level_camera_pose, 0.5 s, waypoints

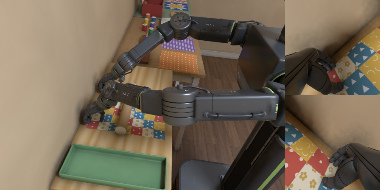R -131 648 803, 3 100 0, -99 3 13, 36, tips 13 15 105, 18 64 105, 3 64 105, -10 64 102, -23 66 92. L -158 648 613, 2 100 -1, 99 -2 -13, 36, tips 13 -15 105, 18 -64 105, 3 -64 105, -10 -64 102, -23 -66 92. Base. Camera 661, 4 63 77, 100 -7 0
R467662451503600500401503513036t500500500i500500500m500500500r500500500l500500500 L461662403502600499599498487036t500500500i500500500m500500500r500500500l500500500 B500500500

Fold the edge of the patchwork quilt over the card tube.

R468662450503600500401503513020t501512498i500493499m500496499r500492500l500494500 L462662403502600499599498487020t500488498i500507499m500504499r500507500l500506500
